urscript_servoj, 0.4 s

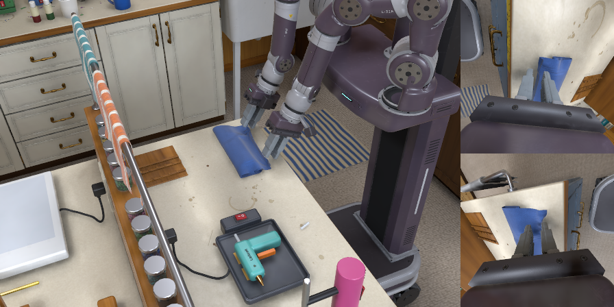R joints -13 -14 95 94 -164 23 85, 348 -149 833, 48 0 -88, -88 -2 -48, 20. L joints -45 -3 91 77 -103 21 56, 345 10 831, 47 2 -88, 88 1 47, 20. Torso joints 727. Base. Camera 823 1033 1780, -25 -72 -64, -93 36 -4
servoj([-0.2216, -0.2431, 1.6523, 1.6337, -2.8594, 0.4058, 1.4875]) # right
rq_move(202) # right
servoj([-0.7926, -0.0530, 1.5801, 1.3504, -1.7896, 0.3659, 0.9787]) # left
rq_move(201) # left
set_torso([0.727])
set_base([0.000, 0.000, 0.0000])

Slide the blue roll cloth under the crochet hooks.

servoj([-0.1667, -0.2423, 1.5071, 1.6506, -2.7886, 0.0977, 1.3639]) # right
rq_move(167) # right
servoj([-0.6953, 0.0424, 1.2744, 1.5766, -1.6564, 0.2160, 0.7627]) # left
set_torso([0.730])
